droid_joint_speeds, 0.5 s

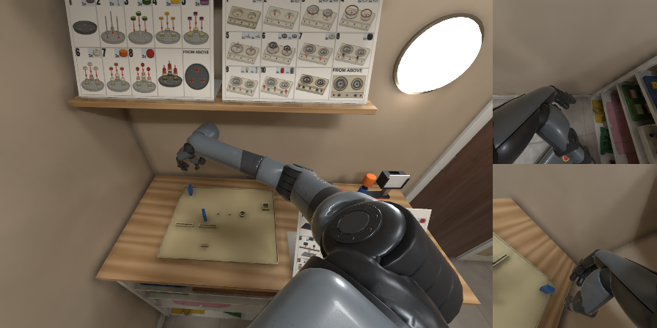R joints 41 40 -33 74 56 -55 -24, 724 -251 1102, 15 -16 -98, 72 69 0, 29, tips 17 24 123, 26 70 125, 6 69 124, -13 41 66. L joints -28 6 9 74 61 -34 19, 245 303 725, 26 -76 -60, -49 -64 59, 96, tips 17 13 122, 29 -106 123, 6 -107 125, -18 -107 121. Torso joints 894. Base. Head -40 42. Camera 115 -54 1656, 57 -48 -67, -64 -77 0

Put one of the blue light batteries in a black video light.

[0.46, -0.31, -0.08, -0.89, 0.38, 0.09, -0.76, 0.70, 0.000, 0.000, 0.000, 0.000, 0.000, 0.000, 0.000, 0.000, 0.000, 0.000, 0.000, 0.000, 0.00, 0.00, 0.00, 0.00, 0.00, 0.00, 0.00, 0.00, 0.000, 0.000, 0.000, 0.000, 0.000, 0.000, 0.000, 0.000, 0.000, 0.000, 0.000, 0.000, 0.000, 0.000, 0.000, 0.000, 0.00, 0.00]
